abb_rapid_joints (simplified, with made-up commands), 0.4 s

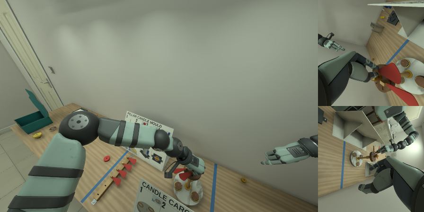R joints 159 55 2 78 39 -76 -172, 442 -437 321, 35 11 -93, -28 96 1, 33, tips 13 8 104, 13 71 105, 5 36 62, -9 34 55. L joints 118 8 65 104 23 -10 -95, 416 -132 251, 29 -9 -95, 27 96 -1, 0, tips 11 -29 104, 22 -40 105, 6 -38 53, -8 -36 47. Torso joints 791. Base. Camera 144 4 748, 85 7 -51, 8 -100 0
T_ROB_R: MoveAbsJ [158.6,54.5,1.6,78.4,39.5,-76.3,-171.8], v10, fine, tool0;
T_ROB_R: g_MoveTo 33.5;
T_ROB_R: Set_thumb [12.6,7.5,104.5];
T_ROB_R: Set_index [12.6,70.9,105.5];
T_ROB_R: Set_middle [5.3,36.3,61.9];
T_ROB_R: Set_ring [-8.7,33.9,55.4];
T_ROB_L: MoveAbsJ [118.4,8.3,65.5,104.3,22.9,-9.7,-94.9], v10, fine, tool0;
T_ROB_L: g_MoveTo 0.0;
T_ROB_L: Set_thumb [11.0,-29.3,104.1];
T_ROB_L: Set_index [22.2,-39.8,104.8];
T_ROB_L: Set_middle [5.5,-37.7,52.6];
T_ROB_L: Set_ring [-8.2,-35.8,46.9];
Set_torso [790.5];
Set_base [0.0,0.0,0.0];

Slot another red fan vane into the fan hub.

T_ROB_R: MoveAbsJ [158.6,54.5,1.6,78.5,39.5,-76.2,-171.8], v10, fine, tool0;
T_ROB_R: g_MoveTo 33.9;
T_ROB_R: Set_thumb [12.7,6.8,104.5];
T_ROB_R: Set_index [12.5,71.4,105.5];
T_ROB_R: Set_middle [5.3,36.2,61.6];
T_ROB_R: Set_ring [-8.0,34.3,54.8];
T_ROB_L: MoveAbsJ [118.0,9.6,66.0,107.1,23.0,-3.8,-90.1], v30, fine, tool0;
T_ROB_L: Set_thumb [18.1,-38.1,101.8];
T_ROB_L: Set_index [16.8,-30.2,100.8];
T_ROB_L: Set_middle [5.5,-37.7,52.5];
